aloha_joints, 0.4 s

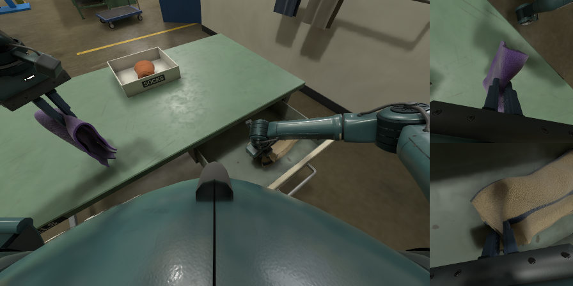R joints 71 31 -110 90 -127 72 39, 471 -199 673, 21 -27 -94, 53 -77 34, 8. L joints 106 76 -92 118 100 -101 -74, 366 340 994, -1 0 -100, -89 45 1, 10. Torso joints 345. Base. Head 0 54. Camera 102 0 1262, 58 0 -81, 0 -100 0
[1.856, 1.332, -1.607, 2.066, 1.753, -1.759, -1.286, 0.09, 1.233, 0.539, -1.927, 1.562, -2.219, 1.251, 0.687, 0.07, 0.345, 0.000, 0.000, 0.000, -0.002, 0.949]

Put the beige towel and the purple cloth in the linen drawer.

[1.857, 1.332, -1.607, 2.066, 1.753, -1.760, -1.282, 0.05, 1.237, 0.538, -1.919, 1.572, -2.195, 1.260, 0.679, 0.36, 0.345, 0.000, 0.000, 0.000, -0.002, 0.949]
